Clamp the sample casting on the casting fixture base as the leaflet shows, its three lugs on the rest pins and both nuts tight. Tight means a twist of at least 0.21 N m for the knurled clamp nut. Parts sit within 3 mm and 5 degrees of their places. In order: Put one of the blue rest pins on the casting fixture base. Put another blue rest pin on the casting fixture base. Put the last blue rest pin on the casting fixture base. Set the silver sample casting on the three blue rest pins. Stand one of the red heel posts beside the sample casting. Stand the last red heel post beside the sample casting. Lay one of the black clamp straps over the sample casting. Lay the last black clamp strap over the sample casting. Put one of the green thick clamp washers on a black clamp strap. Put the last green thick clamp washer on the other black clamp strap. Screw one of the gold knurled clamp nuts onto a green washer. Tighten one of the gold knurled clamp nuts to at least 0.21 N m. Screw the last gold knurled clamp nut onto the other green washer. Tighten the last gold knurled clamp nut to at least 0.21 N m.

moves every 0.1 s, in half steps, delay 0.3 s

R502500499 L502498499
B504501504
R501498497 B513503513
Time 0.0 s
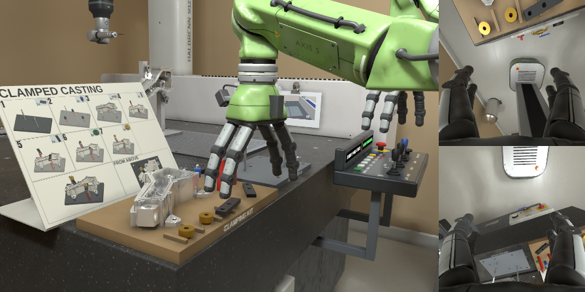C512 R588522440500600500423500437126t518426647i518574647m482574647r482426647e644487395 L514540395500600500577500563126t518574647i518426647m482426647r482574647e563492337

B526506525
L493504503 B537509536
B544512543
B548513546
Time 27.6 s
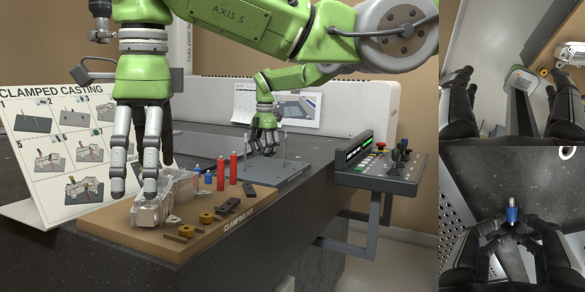C512 R539571575500600500569500428013t519486646i518515646m482505643r482494643e580488513 L476531371500600500500500600126t518574647i518426647m482426647r482574647e552486372

R503486497509544496500
R501486497515558495500
R500488496517566495500
R500488496518570496500
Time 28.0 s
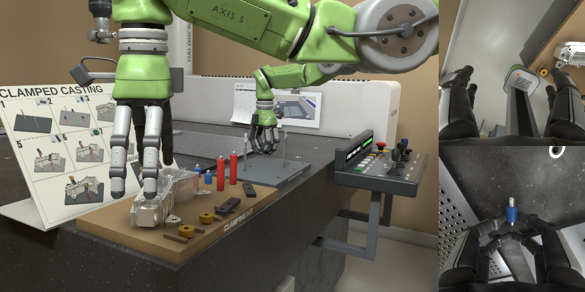C512 R539567575502600503555502417013t519486646i518515646m482505643r482494643e581489511 L476531371500600500500500600126t518574647i518426647m482426647r482574647e552486372

R502490495519570498500
R502490495520568502500
R503490497521568504500
R503490497522570506500
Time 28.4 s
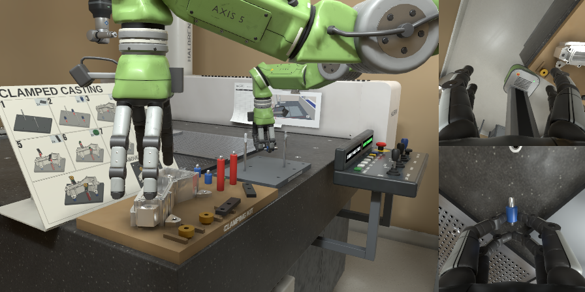C512 R539565575508599513513512402013t519486646i518515646m482505643r482494643e581492507 L476531371500600500500500600126t518574647i518426647m482426647r482574647e552486372

R505492496525570507500
R504492494526568508500
R505492496526566510500
R507494495527564512500
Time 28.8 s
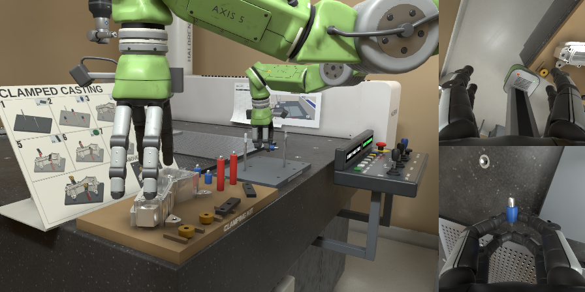C512 R540563575514596524461527412013t519486646i518515646m482505643r482494643e581495502 L476531371500600500500500600126t518574647i518426647m482426647r482574647e552486372

R507494495528564514500
R508494494531564515500
R507494495532564519500
R508496494533562521500
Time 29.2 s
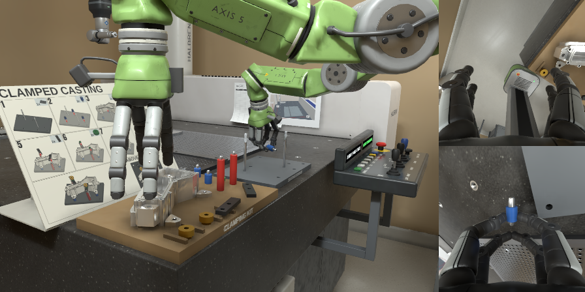C512 R541562574521592534422537449013t519486646i518515646m482505643r482494643e581499498 L476531371500600500500500600126t518574647i518426647m482426647r482574647e552486372

R508498494533560521500
R509502496534560522500
R505504498535556524500
R505506496529546522500
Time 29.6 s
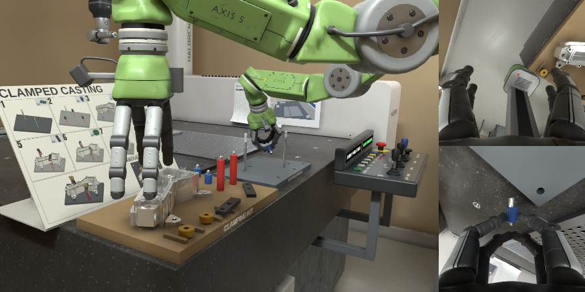C512 R542561574527585545405530500013t519486646i518515646m482505643r482494643e582502494 L476531371500600500500500600126t518574647i518426647m482426647r482574647e552486372

R503506497525538517500
R501504497519526514500
R502502499510516509500
R504500498504508505500
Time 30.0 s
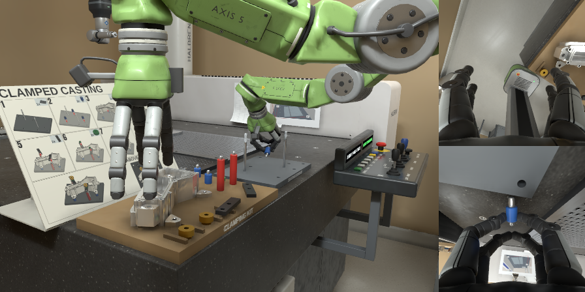C512 R543562574532579552410509542013t519486646i518515646m482505643r482494643e582505491 L476531371500600500500500600126t518574647i518426647m482426647r482574647e551486372

R504500498503504503500
hold
hold
hold
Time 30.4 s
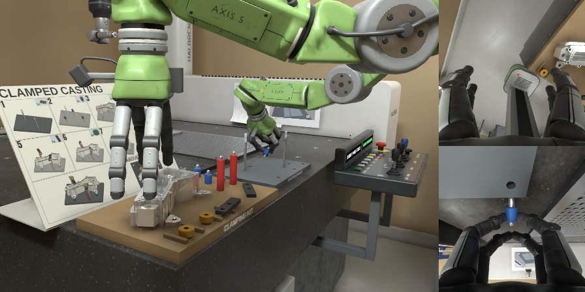C512 R543563573534577555415500552013t519486646i518515646m482505643r482494643e581505490 L476531371500600500500500600126t518574647i518426647m482426647r482574647e551486372

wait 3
R498496495t500512495i500482492m500492496r500508496
R495496489t500510496i500485493m500495497r500505497
R495494489498500501500t500509497i500487495m500497498r500503499
R499494492495500502500t500508497i500488495m500498499r500502499
R499492494492500506500t500507497i500490496m500499499r500501500
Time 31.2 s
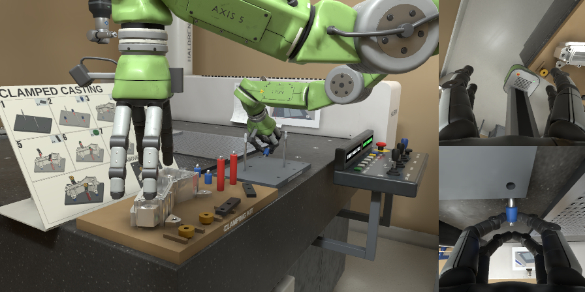C512 R543563573534577555415500552013t519486646i518515646m482505643r482494643e581506490 L476531371500600500500500600126t518574647i518426647m482426647r482574647e551486372

R499492494490500507500m500499500r500501500
R498492496488500507500t500506498i500491497m500499500r500499500
R499494498486500508500m500499500
R500494496484500509500i500492497m500499500
